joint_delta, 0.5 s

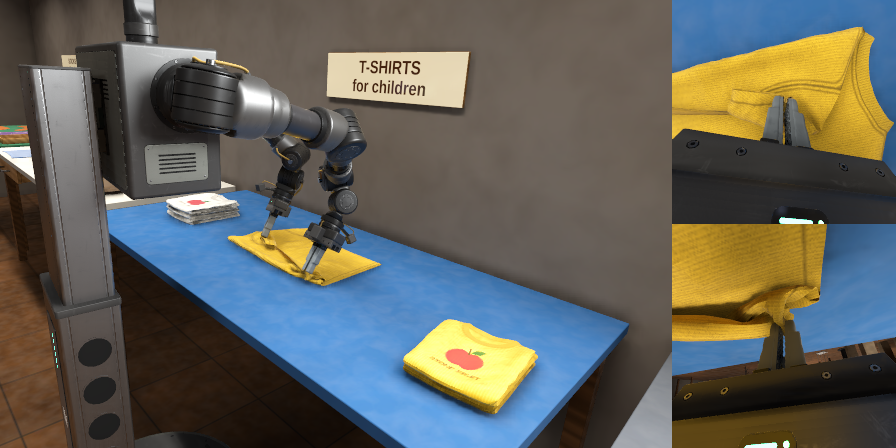R joints 80 -9 -130 56 -70 43 -32, 434 -63 43, -57 -5 -82, 10 -100 0, 5. L joints 84 16 -131 66 -66 35 -65, 480 257 43, -49 -3 -87, 34 91 -22, 5. Torso joints 817. Base. Camera -254 -1024 544, 60 74 -30, 79 -62 5

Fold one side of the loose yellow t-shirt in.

R499494493493497509497502 L499498499498499502500502
